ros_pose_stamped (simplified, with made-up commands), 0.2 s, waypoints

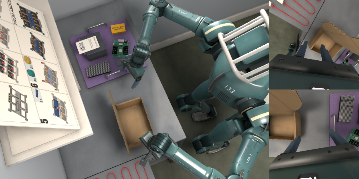R 499 -197 959, 38 8 -92, 25 -97 2, 98. L 519 161 1000, 20 -20 -96, 37 -89 27, 45. Base. Camera 594 409 2301, -7 -37 -93, -95 30 -4
right_pose: {position: {x: 0.4991, y: -0.1968, z: 0.9592}, orientation: {x: -0.973, y: -0.124, z: -0.196, w: 0.017}}
right_gripper: {position: 0.0984}
left_pose: {position: {x: 0.5191, y: 0.1613, z: 1.0002}, orientation: {x: 0.969, y: 0.201, z: 0.078, w: 0.122}}
left_gripper: {position: 0.0447}
base: {forward: 0.0000, left: 0.0000, turn_left: 0.000}

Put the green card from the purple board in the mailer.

right_pose: {position: {x: 0.4929, y: -0.2631, z: 0.9627}, orientation: {x: -0.957, y: -0.254, z: -0.135, w: 0.023}}
right_gripper: {position: 0.1094}
left_pose: {position: {x: 0.5204, y: 0.1840, z: 1.0258}, orientation: {x: 0.923, y: 0.329, z: -0.040, w: 0.195}}
left_gripper: {position: 0.0337}
base: {forward: -0.0001, left: 0.0001, turn_left: 0.000}
